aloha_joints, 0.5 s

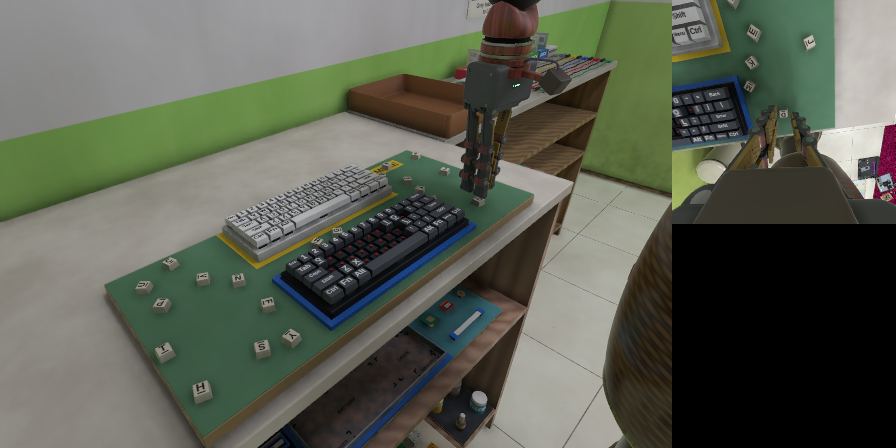R joints -14 8 36 116 0 20 11, 417 98 65, 0 0 -100, 5 -100 0, 22. Torso joints 254. Camera 45 595 364, 72 -43 -54, -53 -85 -3
[-0.245, 0.136, 0.634, 2.023, 0.003, 0.347, 0.187, 0.17, 0.254]

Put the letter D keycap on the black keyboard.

[-0.246, 0.164, 0.660, 2.012, -0.003, 0.296, 0.185, 0.17, 0.254]
